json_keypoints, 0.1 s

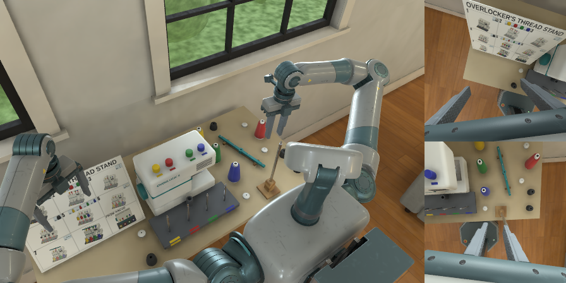R 414 -254 376, 1 1 -100, -20 -98 -1, 39. L 482 480 399, 0 0 -100, 41 -91 0, 128. Base. Camera -146 424 1204, 56 -40 -72, -56 -83 3
{"right": {"points": [413.1, -254.9, 495.9, 420.0, -224.9, 376.2, 408.3, -283.2, 375.6]}, "left": {"points": [481.5, 479.4, 518.7, 512.7, 412.2, 398.8, 451.4, 546.8, 398.6]}, "base": [0.0, 0.0, 0.000]}

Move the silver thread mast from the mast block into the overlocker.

{"right": {"points": [397.7, -287.5, 479.2, 403.1, -257.9, 359.3, 392.8, -316.5, 359.1]}, "left": {"points": [481.4, 479.1, 518.5, 512.7, 412.0, 398.6, 451.4, 546.6, 398.5]}}
